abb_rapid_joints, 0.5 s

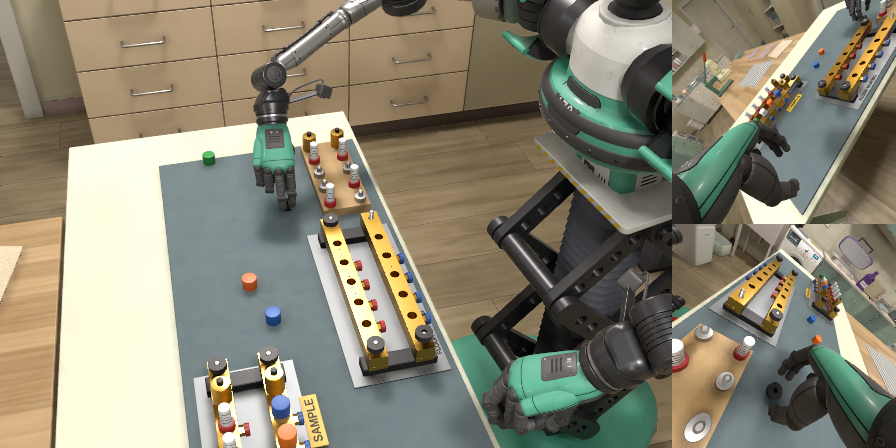R joints 83 58 -95 79 123 -56 -70, 524 -259 45, -2 0 -100, 24 97 -1, 43, tips 15 18 124, 23 76 125, 6 76 126, -10 40 66, -21 39 60. L joints 94 102 -91 111 106 -53 -28, 418 419 170, 0 -1 -100, -85 53 0, 41, tips 15 -19 124, 23 -75 125, 6 -75 126, -10 -41 66, -21 -39 59. Torso joints 262. Base. Camera 821 857 945, -26 -72 -65, -94 34 0
T_ROB_R: MoveAbsJ [83.5,58.2,-95.4,79.3,122.6,-55.8,-70.0], vmax, fine, tool0;
T_ROB_R: g_MoveTo 43.0;
T_ROB_R: Set_thumb [15.0,17.9,124.4];
T_ROB_R: Set_index [23.4,75.9,125.3];
T_ROB_R: Set_middle [6.1,76.0,125.6];
T_ROB_R: Set_ring [-9.9,40.0,65.7];
T_ROB_R: Set_little [-21.4,38.7,59.5];
T_ROB_L: MoveAbsJ [93.8,101.9,-90.8,111.4,106.2,-53.4,-28.2], vmax, fine, tool0;
T_ROB_L: g_MoveTo 41.0;
T_ROB_L: Set_thumb [14.9,-19.0,124.3];
T_ROB_L: Set_index [23.4,-75.0,125.4];
T_ROB_L: Set_middle [6.2,-74.9,125.5];
T_ROB_L: Set_ring [-9.9,-40.6,65.8];
T_ROB_L: Set_little [-21.1,-39.3,59.2];
Set_torso [261.7];
Set_base [0.0,0.0,0.0];

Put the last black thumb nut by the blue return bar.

T_ROB_R: MoveAbsJ [81.8,57.3,-95.3,78.4,122.4,-54.5,-70.9], vmax, fine, tool0;
T_ROB_R: g_MoveTo 37.4;
T_ROB_R: Set_thumb [15.0,19.9,124.4];
T_ROB_R: Set_index [23.4,73.9,125.3];
T_ROB_R: Set_middle [6.1,72.9,125.6];
T_ROB_R: Set_ring [-10.0,39.9,65.5];
T_ROB_R: Set_little [-21.1,38.5,59.8];
T_ROB_L: g_MoveTo 41.1;
T_ROB_L: Set_thumb [15.0,-18.7,124.3];
T_ROB_L: Set_index [23.4,-75.1,125.4];
T_ROB_L: Set_middle [6.2,-74.9,125.7];
T_ROB_L: Set_ring [-9.9,-40.6,65.6];
T_ROB_L: Set_little [-21.6,-39.7,59.1];
Set_base [-0.2,0.1,0.0];
